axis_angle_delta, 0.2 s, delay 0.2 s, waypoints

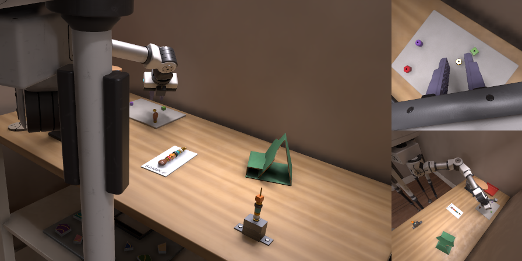R 961 57 72, 56 30 -77, 46 -89 -1, 25. Base. Camera -351 -400 572, 89 20 -41, 26 -96 9

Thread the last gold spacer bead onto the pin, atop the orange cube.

position: 1.4 1.0 -2.4; rotation: 0.27 -0.77 0.58 0.6
base: 0.0 0.0 0.0
